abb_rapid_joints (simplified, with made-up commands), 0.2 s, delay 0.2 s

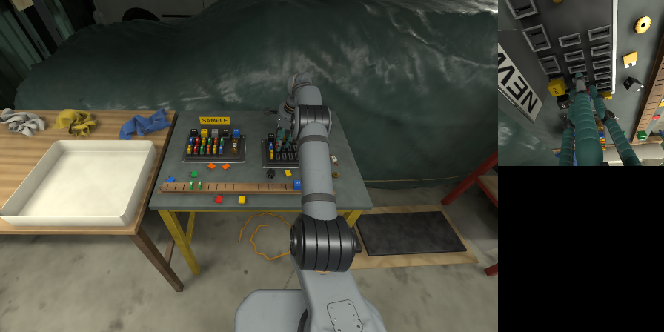R joints -10 12 68 38 -17 81 32, 753 30 57, 10 9 -99, -86 -49 -14, 34. Torso joints 784. Base. Head 0 49. Camera 11 168 756, 66 0 -75, 0 -100 0
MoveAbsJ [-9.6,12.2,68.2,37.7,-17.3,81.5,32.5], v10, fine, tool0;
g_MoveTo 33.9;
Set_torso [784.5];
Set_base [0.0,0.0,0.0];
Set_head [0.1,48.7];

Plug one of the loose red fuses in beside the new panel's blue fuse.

MoveAbsJ [-9.4,12.0,68.4,37.4,-17.2,81.4,32.6], v10, fine, tool0;
g_MoveTo 25.5;
Set_torso [783.6];
Set_base [0.0,-0.2,0.0];
